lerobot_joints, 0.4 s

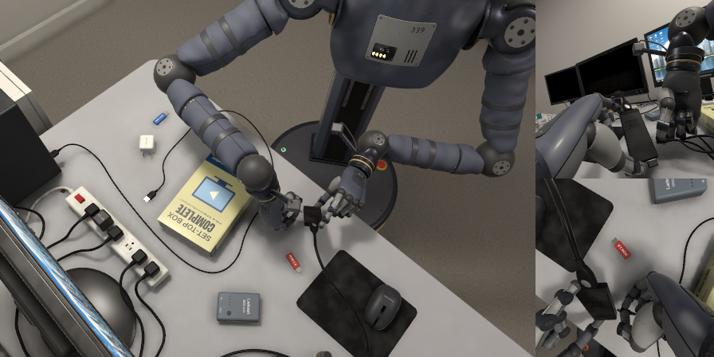R joints 40 53 -54 111 -103 78 -97, 417 -151 43, -49 63 -60, 63 -22 -74, 0, tips 16 37 107, 19 54 109, 7 45 62, -10 43 56, -22 42 50. L joints 27 20 -84 114 -53 -65 106, 430 -100 71, 60 -52 -61, -74 -6 -67, 61, tips 15 5 124, 15 -97 125, 7 -45 63, -10 -43 56, -22 -42 51. Torso joints 620. Base. Camera 880 -230 1028, -48 0 -88, -14 99 7
{"right_j1.pos": 40.1, "right_j2.pos": 53.0, "right_j3.pos": -53.8, "right_j4.pos": 110.8, "right_j5.pos": -102.9, "right_j6.pos": 77.8, "right_j7.pos": -96.6, "right_grip.pos": 0, "right_thumb_x.pos": 15.8, "right_thumb_y.pos": 36.7, "right_thumb_z.pos": 106.8, "right_index_x.pos": 18.8, "right_index_y.pos": 53.6, "right_index_z.pos": 109.4, "right_middle_x.pos": 6.8, "right_middle_y.pos": 45.0, "right_middle_z.pos": 62.4, "right_ring_x.pos": -10.4, "right_ring_y.pos": 43.1, "right_ring_z.pos": 55.6, "right_little_x.pos": -22.5, "right_little_y.pos": 42.4, "right_little_z.pos": 50.5, "left_j1.pos": 26.8, "left_j2.pos": 19.6, "left_j3.pos": -84.1, "left_j4.pos": 113.6, "left_j5.pos": -53.4, "left_j6.pos": -65.4, "left_j7.pos": 106.4, "left_grip.pos": 63, "left_thumb_x.pos": 15.0, "left_thumb_y.pos": 4.8, "left_thumb_z.pos": 124.3, "left_index_x.pos": 14.6, "left_index_y.pos": -96.9, "left_index_z.pos": 124.9, "left_middle_x.pos": 6.6, "left_middle_y.pos": -45.3, "left_middle_z.pos": 62.8, "left_ring_x.pos": -9.9, "left_ring_y.pos": -42.8, "left_ring_z.pos": 55.8, "left_little_x.pos": -22.0, "left_little_y.pos": -41.9, "left_little_z.pos": 50.9, "t1.pos": 619.5, "forward.pos": 0.0, "left.pos": 0.0, "turn_left.pos": 0.0}

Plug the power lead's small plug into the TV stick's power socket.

{"right_j1.pos": 40.0, "right_j2.pos": 52.8, "right_j3.pos": -53.6, "right_j4.pos": 110.5, "right_j5.pos": -102.3, "right_j6.pos": 77.6, "right_j7.pos": -96.9, "right_grip.pos": 0, "right_thumb_x.pos": 18.0, "right_thumb_y.pos": 44.7, "right_thumb_z.pos": 102.8, "right_index_x.pos": 20.9, "right_index_y.pos": 44.2, "right_index_z.pos": 102.9, "right_middle_x.pos": 6.9, "right_middle_y.pos": 45.1, "right_middle_z.pos": 62.4, "right_ring_x.pos": -10.7, "right_ring_y.pos": 43.4, "right_ring_z.pos": 56.1, "right_little_x.pos": -21.9, "right_little_y.pos": 41.9, "right_little_z.pos": 50.9, "left_j1.pos": 26.8, "left_j2.pos": 19.7, "left_j3.pos": -84.2, "left_j4.pos": 113.6, "left_j5.pos": -53.6, "left_j6.pos": -65.4, "left_j7.pos": 106.4, "left_grip.pos": 48, "left_thumb_x.pos": 15.4, "left_thumb_y.pos": -28.9, "left_thumb_z.pos": 124.4, "left_index_x.pos": 16.8, "left_index_y.pos": -65.2, "left_index_z.pos": 125.0, "left_middle_x.pos": 6.6, "left_middle_y.pos": -45.4, "left_middle_z.pos": 62.8, "left_ring_x.pos": -10.0, "left_ring_y.pos": -43.0, "left_ring_z.pos": 55.5, "left_little_x.pos": -21.6, "left_little_y.pos": -42.0, "left_little_z.pos": 51.1, "t1.pos": 619.6, "forward.pos": 0.0, "left.pos": 0.0, "turn_left.pos": 0.0}
